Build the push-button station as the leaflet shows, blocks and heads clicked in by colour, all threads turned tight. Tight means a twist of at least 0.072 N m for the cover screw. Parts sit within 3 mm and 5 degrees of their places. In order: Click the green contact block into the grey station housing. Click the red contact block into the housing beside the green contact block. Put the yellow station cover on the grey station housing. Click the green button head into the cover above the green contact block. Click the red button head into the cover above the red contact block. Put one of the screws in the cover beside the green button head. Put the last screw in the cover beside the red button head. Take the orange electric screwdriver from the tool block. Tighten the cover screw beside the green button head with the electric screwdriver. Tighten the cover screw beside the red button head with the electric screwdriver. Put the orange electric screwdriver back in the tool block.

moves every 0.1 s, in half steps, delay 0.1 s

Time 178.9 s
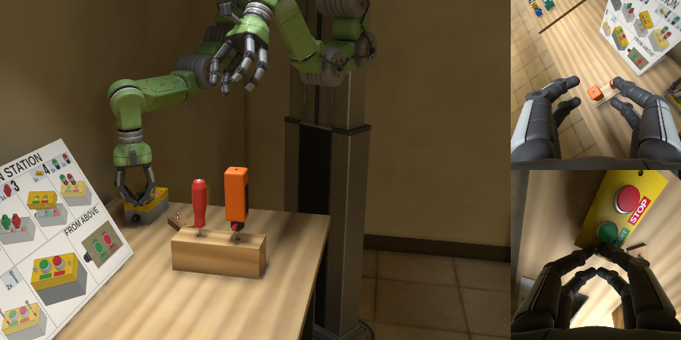C518 R426627579503600500597497525008t518489647i518513647m482508647r482493647e461558648 L488548533466577445433521571048t519532647i518468647m482468646r482532647e544550614

Rt500494500i500506500m500507500r500492500
Rt500493500m500507500r500491500
Ri500502499m500506500
hold
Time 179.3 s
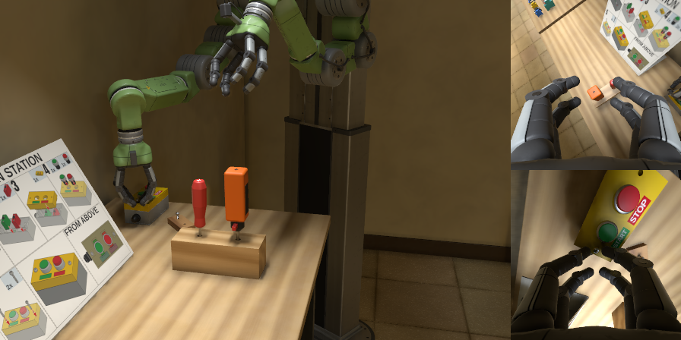C518 R426627579503600500597497525017t518484647i518517647m482514646r482487646e461558648 L488548532466577445433521571048t519532647i518468647m482468646r482532647e544550614

Rt500498499
Rt500500499
Rt500501500
hold
hold
Rt500501500
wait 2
R500476502
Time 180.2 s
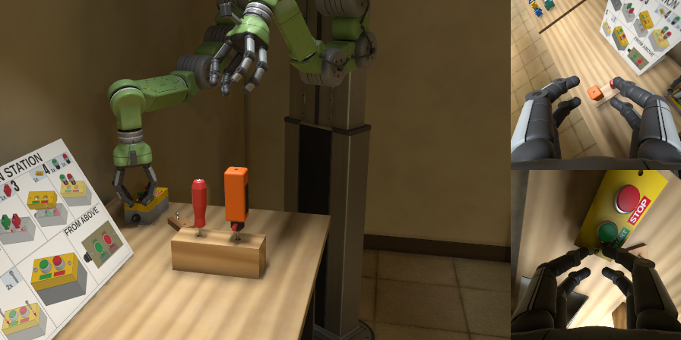C518 R426627579503600500597497525019t518483647i518517646m482517647r482483647e461558648 L488548532466577445433521571048t519532647i518468647m482468646r482532647e544550614

R502454502500498500500
R511434506500484500500
R523426509500468500500
R534438511500452500500
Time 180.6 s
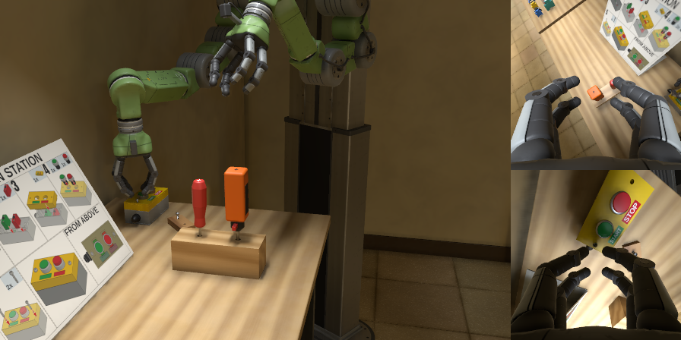C518 R427618579503600500595498530019t518483647i518517646m482517647r482483647e461557648 L488548532466577445433521571048t519532647i518468647m482468646r482532647e544550614

R544456513500440500500
R547470512500434500500
R545478511500434500500
R546490514500434500500
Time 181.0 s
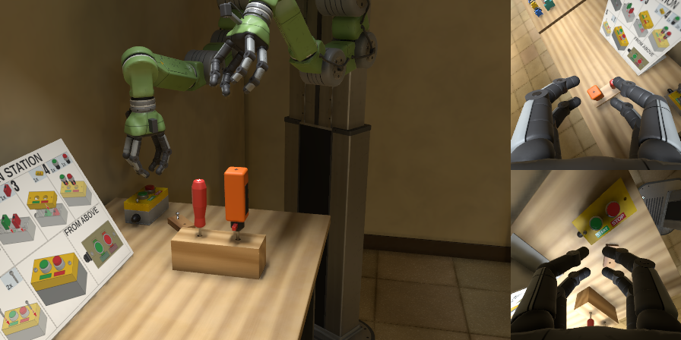C518 R436608581502600500575499567019t518483647i518517646m482517647r482483647e466555651 L488548533466577445433521571048t519532647i518468647m482468646r482532647e544550614

R546500514500434500500
R546508514500434500500
R544514513498434502500
R544526513498436500500
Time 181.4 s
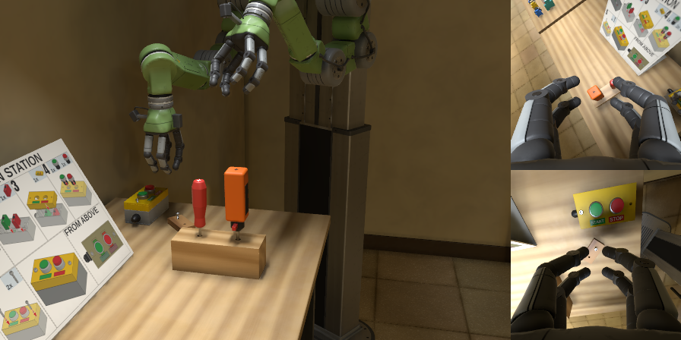C518 R446607583501600501533499594019t518483647i518517646m482517647r482483647e472556655 L488548532466577445433521571048t519532647i518468647m482468646r482532647e544550613

R547536512500436500500
R546546514500434500500
R542552513500436500500e521516519
R534544511500450500500e515510515 Le497506495
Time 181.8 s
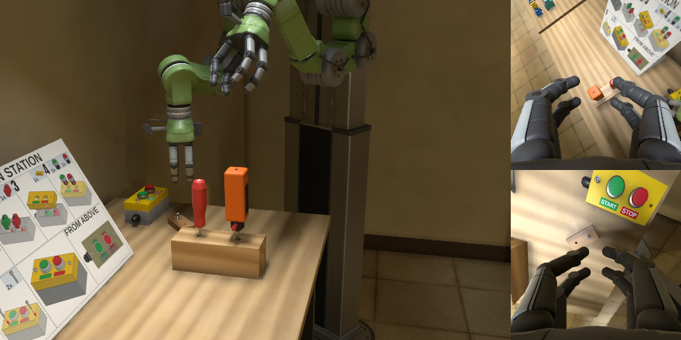C518 R456615586501600501483499599019t518483647i518517646m482517647r482483647e477560659 L488548533466577445433521571048t519532647i518468647m482468646r482532647e544550613

R527532508498462500500
R517522506498474500500
R511512504498484500500
R507506506500492500500
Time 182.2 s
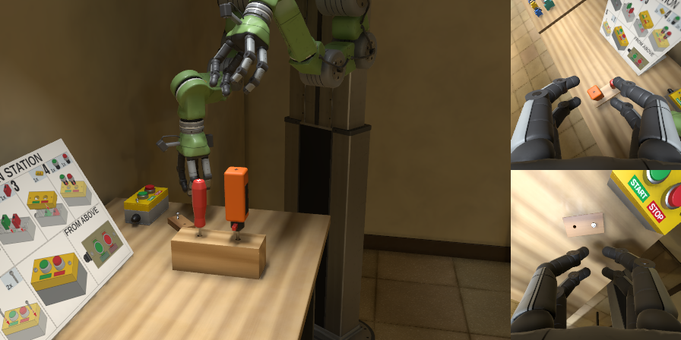C518 R462623587500600501454500589019t518483647i518517646m482517647r482483647e480562662 L488548532466577445433521571048t519532647i518468647m482468646r482532647e544551613

hold
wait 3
R500500502
hold
R500498502
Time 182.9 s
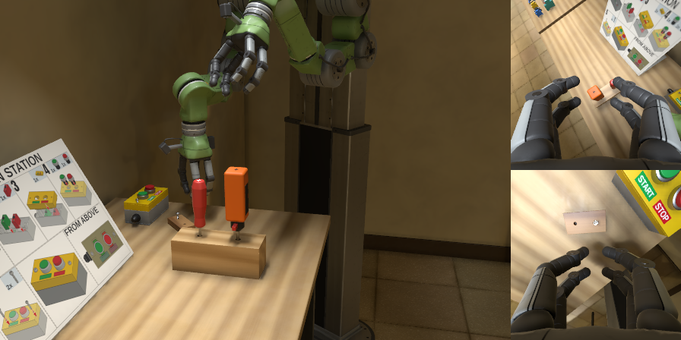C518 R463624587500600501450499587019t518483647i518517646m482517647r482483647e480562662 L488548532466577445433521571048t519532647i518468647m482468646r482532647e544551613

R500498502
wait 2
R487510495
R474524488
R466534485498500500500
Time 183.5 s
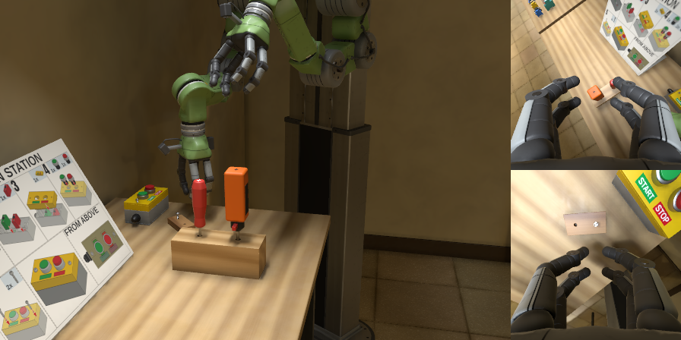C518 R462625586500600501450499587019t518483647i518517646m482517647r482483647e480562661 L488548533466577445433521571048t519532647i518468647m482468646r482532647e544551613

R465540483
R477536491
R494528499
R501520504
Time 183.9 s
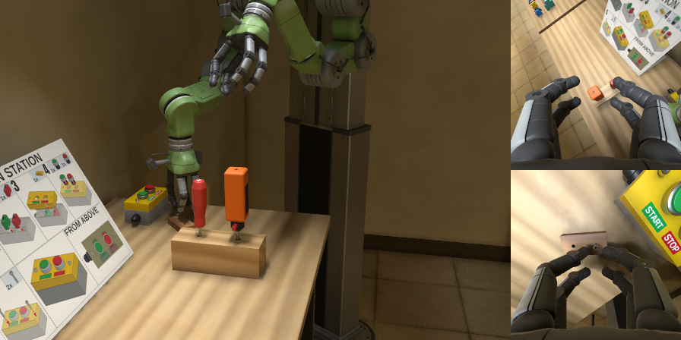C518 R455634583501600501450500587019t518483647i518517646m482517647r482483647e476563657 L488548532466577445433521571048t519532647i518468647m482468646r482532647e544551613

R501510504
hold
R500500502
Rt500503500i500498500m500497500r500503500
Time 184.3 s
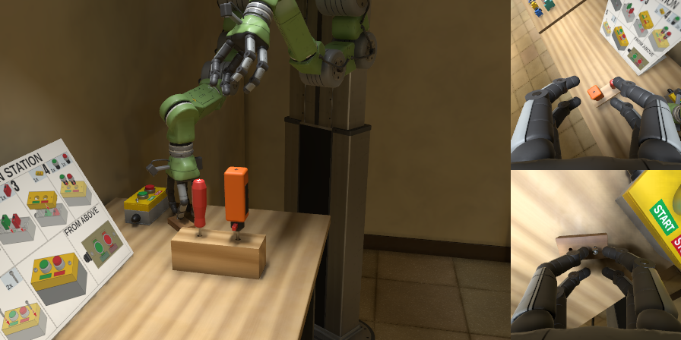C518 R455637583500600500450500587019t518483647i518517646m482517647r482483647e476564657 L488548533466577445433521571048t519532647i518468647m482468646r482532647e544551613

Rt500505500i500496500m500495500r500505500
Rt500505500
Rt500505500i500496500m500495500r500505500
Rt500505500i500496500m500495500r500505500
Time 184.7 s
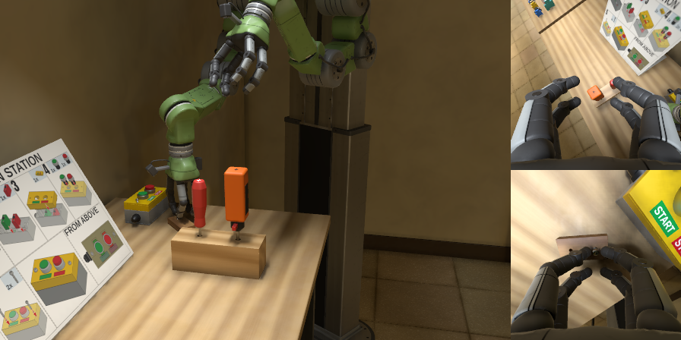C518 R455637583500600500450500587012t518487647i518514646m482513647r482487647e476564657 L488548532466577445433521571048t519532647i518468647m482468646r482532647e544551613

Rt500505500i500496500m500495500r500505500
Rt500501500i500501500m500495500r500505500
Rt500499500m500495500r500505500
Rt500504498i500494498m500496498r500504498
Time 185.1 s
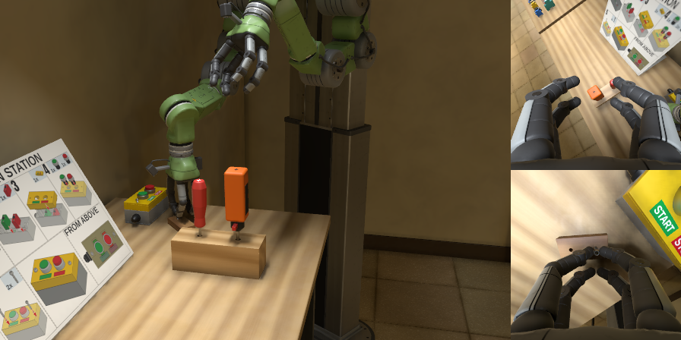C518 R455637583500600500450500587007t518491647i518513647m482508647r482492647e476564657 L488548533466577445433521571048t519532647i518468647m482468646r482532647e544551613

Ri500494498m500497498
hold
Rt500504499
hold
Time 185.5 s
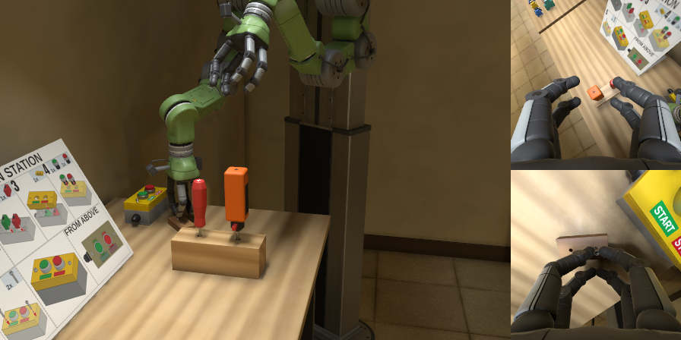C518 R455637583500600500450500587006t518491647i518512646m482507646r482493646e476564657 L488548532466577445433521571048t519532647i518468647m482468646r482532647e544551613

Ri500495499
hold
R500496502
R500484502
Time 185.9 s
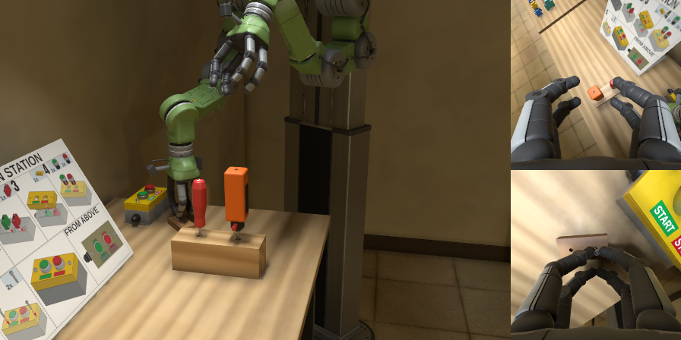C518 R455637583500600500450500587006t518491647i518513647m482507646r482493646e476564657 L488548532466577445433521571048t519532647i518468647m482468646r482532647e544551613

R499468504500498502500
R493448513500496502500
R486440528500492500500
R467450550500484498500
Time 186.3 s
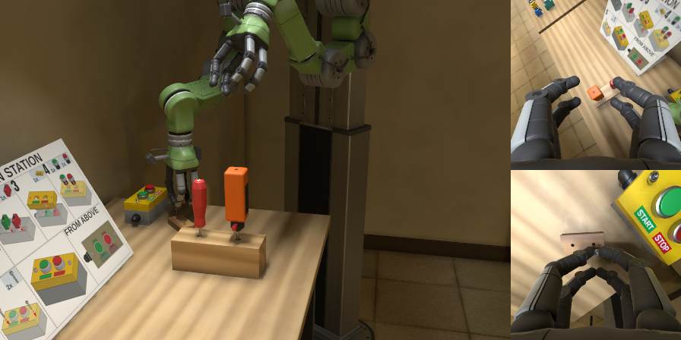C518 R454628584499600499448500586006t518491647i518513647m482507646r482493646e476563658 L488548532466577445433521571048t519532647i518468647m482468646r482532647e544551613

R452470572500478500500
R447478581500474500500
R447480579502474500500
R456484564502480500500
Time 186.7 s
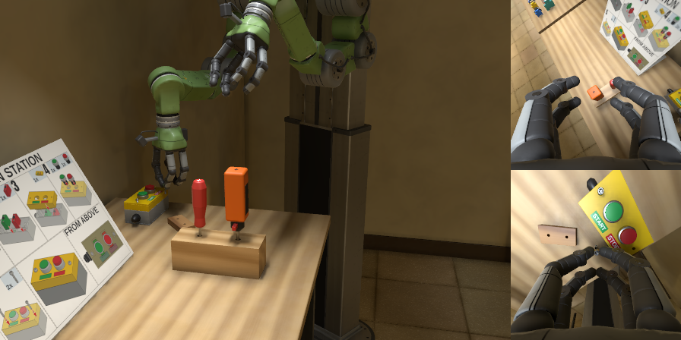C518 R444621599500600499435501576006t518491647i518513647m482507646r482493646e475563669 L488548533466577445433521571048t519532647i518468647m482468646r482532647e544551613

R468488546502486500500
R479492530502490500500
R488494520502494500500
R493498513
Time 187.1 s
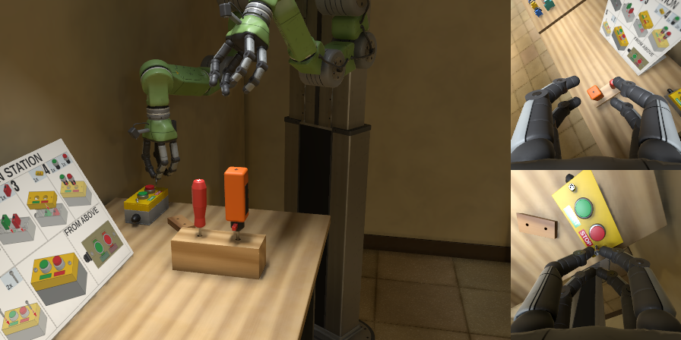C518 R438619608500600499427500569006t518491647i518513647m482507646r482493646e475562676 L488548533466577445433521571048t519532647i518468647m482468646r482532647e544551613

R496498507
hold
hold
hold
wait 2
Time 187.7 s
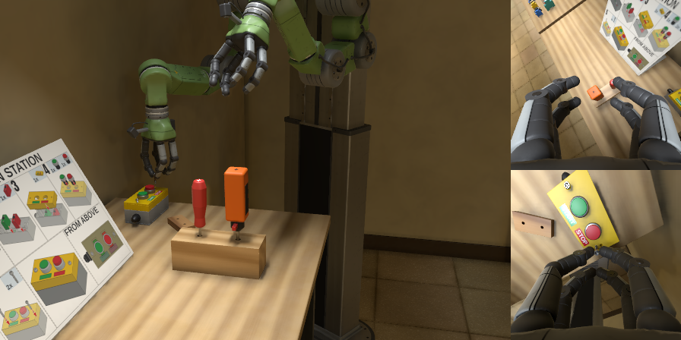C518 R437619609500600500427500568006t518491647i518513647m482507646r482493646e475562677 L488548533466577445433521571048t519532647i518468647m482468646r482532647e544551613

R498506512502500502500
R496512518503498505500i500494498
R497512514503500505500
R499508506502500502500
